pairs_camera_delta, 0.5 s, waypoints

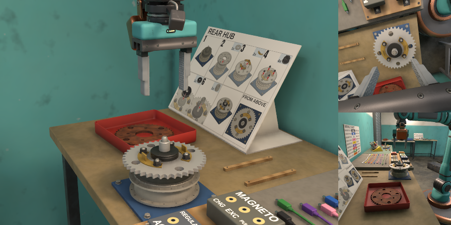R -9 -50 795, 0 95 32, -89 14 -44, 70. Base. Camera 438, 0 -95 -32

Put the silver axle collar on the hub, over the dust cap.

done
